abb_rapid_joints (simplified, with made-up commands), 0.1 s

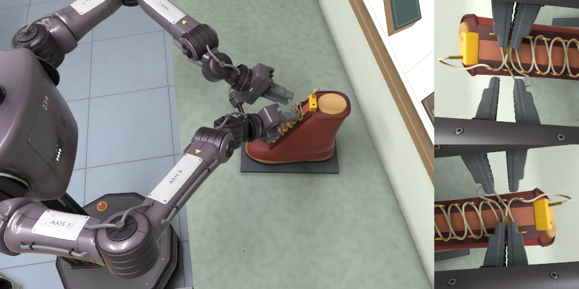R joints 99 18 -110 83 -17 -27 42, 706 84 243, 79 45 -42, 48 -4 87, 2. L joints 94 47 -99 99 -32 -34 28, 701 143 247, 86 -16 -49, -49 4 -87, 16. Torso joints 713. Base. Camera 565 -500 1103, -5 51 -86, 100 -3 -8
T_ROB_R: MoveAbsJ [98.5,18.1,-110.0,83.4,-17.4,-26.7,42.1], v10, fine, tool0;
T_ROB_R: g_MoveTo 2.3;
T_ROB_L: MoveAbsJ [94.3,47.3,-98.7,99.4,-31.5,-34.3,28.0], v10, fine, tool0;
T_ROB_L: g_MoveTo 16.4;
Set_torso [712.8];
Set_base [0.0,0.0,0.0];

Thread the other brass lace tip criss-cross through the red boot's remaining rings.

T_ROB_R: MoveAbsJ [99.2,19.4,-111.0,85.7,-15.9,-28.6,40.6], v100, fine, tool0;
T_ROB_R: g_MoveTo 0.0;
T_ROB_L: MoveAbsJ [93.7,49.5,-98.7,99.7,-27.8,-29.0,24.9], v100, fine, tool0;
